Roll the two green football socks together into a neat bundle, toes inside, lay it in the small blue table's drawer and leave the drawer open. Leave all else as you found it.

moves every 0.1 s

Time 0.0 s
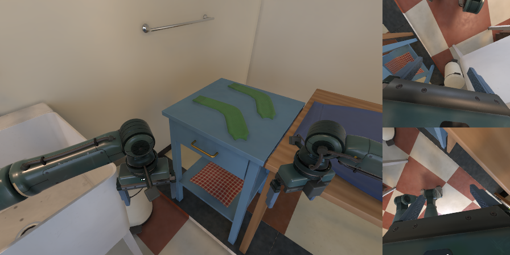C538 R567616321501600500598500518110e625563275 L473616322500600499402499481110e407568287

R500500500500500500460 L500500500500500500460
R501495501502500500460 L503494504503503500460
R503488504504501500460 L507485511509508501460
R505478506507502500460 L511473520516514503460
R504468508510503501460 L512463529523520506460
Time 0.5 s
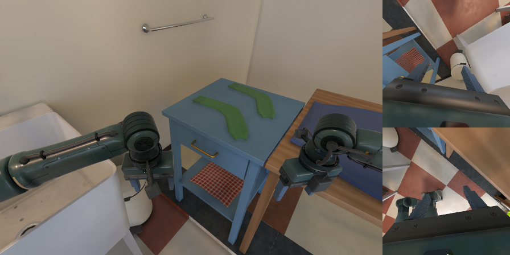C538 R569609323501600508599498516076e627560273 L476608329498599516400498496074e409565290

R498463509511504504463 L509457534528524509460
R491464508511505507500 L502457536529525511466
R481468509510505510500 L491461538528524513500
R472473510508505513500 L479465541527522515500e480475493
R466479511505504514500 L470469541524519515500e475477488
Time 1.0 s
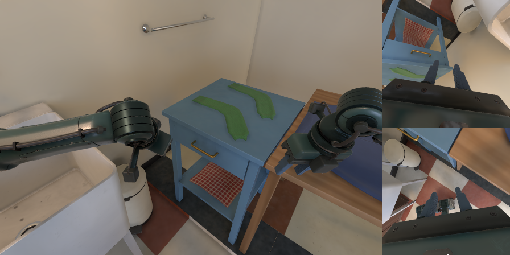C538 R559592329485596526599513508043e629553272 L472587350495576565411468531036e405551291

R464483512503502513500 L464474539521515514500
R463487512501501511500 L460479536519513513500
R463489512500501510500 L457482534518512513500
R463489513500500509500 L455483532517511513500
R463490512499499507500 L454485530516511513500
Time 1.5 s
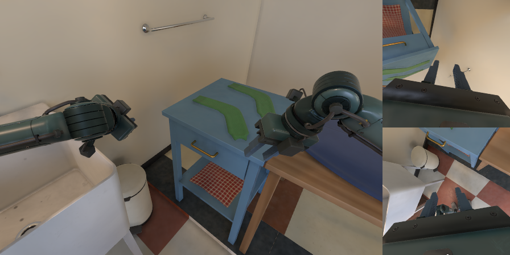C538 R539585335468591527595532507043e618567286 L449577368497549587431436534036e390546280

R463491512498499506500 L453486528516512514500e476498474
R462492511498500505500 L454487525516514517500e478498474
R463493511498500503500 L458488522516515519500e482498477
R463494510498500502500 L464490518515516521500
R463494510498500501500 L471490514513516523500
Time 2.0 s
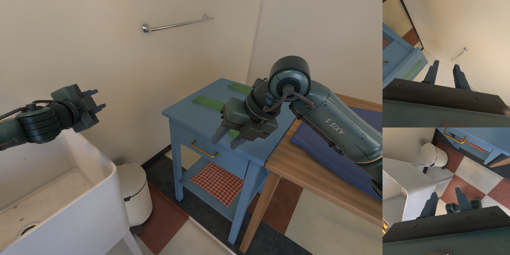C538 R521581340462589523592538506043e600572302 L428571379508526596462411527036e379545267

R464494510498501500500 L478492511512516525500
R464495510498502499500e466492523 L483494509511517527500
R464496510498502498500e469486522 L487497508509517529500
R464496510499502497500e466485520 L490497507507516531500
R464497510499503496500e464486518 L492499508505515532500
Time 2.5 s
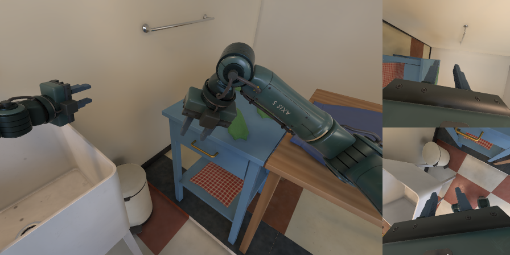C538 R499578346466592521594534501043e581568315 L419568385529519594526404512036e377542264

R464497510500505494500e466479517 L492501509504513533500
R465497511501506493500e464478515 L492504509503512534500
R466496512502508493500e459479512 L491504511501510534500
R466497512503510492500e459473510 L488504513500507534500
R467495514505512490500e457468507 L485503514499505535500
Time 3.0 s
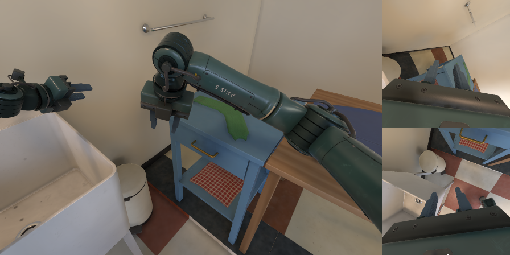C538 R482577352481595526597522489043e560555322 L414570390531535589575434500036e383528271

R469493516507513490500e453474502 L482503515497503535500
R476493514507512492500e458479499 L483500513497500528500
R486494509505509495500e474485498 L488500508498499518500
R492495506504507497500e486488498 L491501505498498511500
R493496505504506497500e488487498 L492500505498498510500e511492506
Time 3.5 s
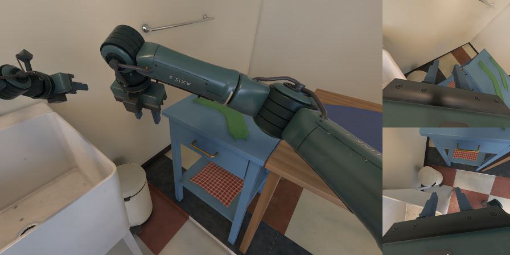C538 R471574358501592538595511471043e542544322 L406570396512549586597474501036e396514279

R492496505504505497500e487488497 L493499505498499510500e507497505
R492495505504505497500e486490497 L492501504498499510500e506499504
R493495505504506497500 L492500505499498510500e506499504
R493494505505507497500 L490499506498497512500e507500505
R492492505506508497500 L489499506498497513500e509499506
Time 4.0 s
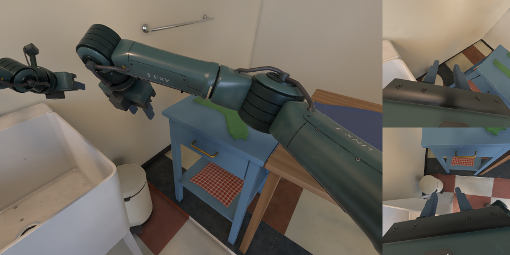C538 R467571361511589545592508461043e533539320 L401570398499554584600494505036e399514281

R494494504504506498500 L492499504499498509500e507499504
Le503499502
R500500500
hold
hold
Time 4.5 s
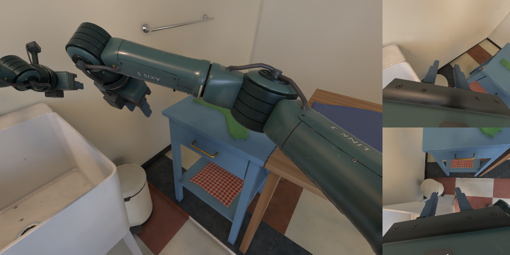C538 R466570361514587547590508458043e530537319 L400569399495554584600500506036e401513282

B504500494
B511500483
B519500471
B526499460
B532499450
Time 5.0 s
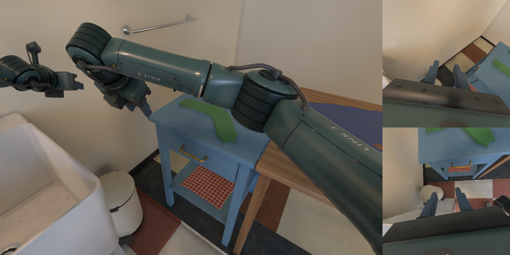C538 R466570361514587547590508458043e528537318 L400569399496554584600500506036e400513279

B538498441
B543498434
B546498428
B548497424
B550497422
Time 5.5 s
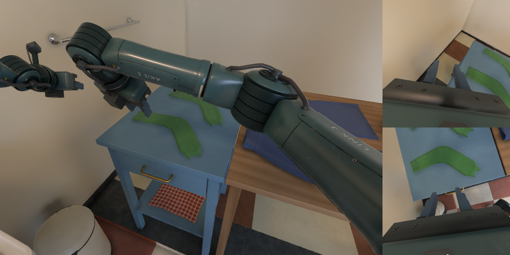C538 R466570361514587547590508458043e528537317 L400570399495554584600500506036e400513277

B550497422
B549497424
B547497427
B543497432
B538498440
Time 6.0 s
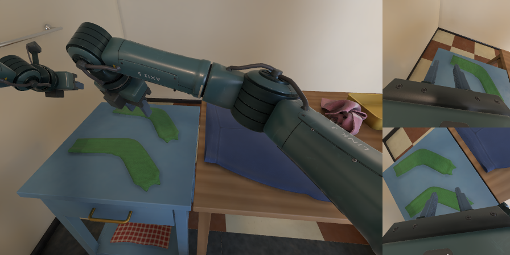C538 R466570361514588546590508458043e528537317 L400570399495554584600500506036e400513278

B533499449
B527499458
B520499468
B512500480
B505500492
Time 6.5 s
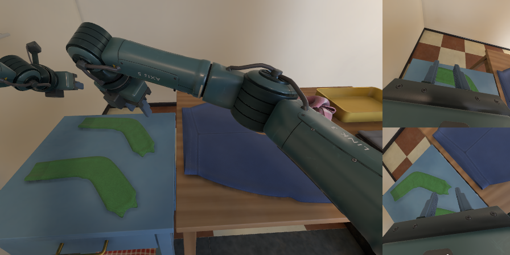C538 R466570361514588546590508458043e529537318 L400570399495554584600500506036e401513282

hold
hold
hold
hold
R500501500 L500501500
R500505500e500505500 L500505500e500505500
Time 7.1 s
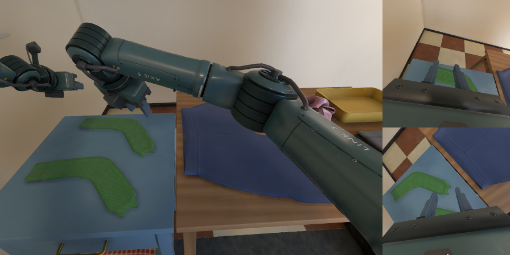C538 R466570361514587547590508458043e530537319 L400570399495554584600500506036e401513282

R500513500e500513500 L500513500e500513500
R500521500e500520500 L500521500e500520500
R500525500e500523500 L500525500e501522501
R500525500e501524500 L500525500e502522501
R500522500e500522500 L500522500e501522500
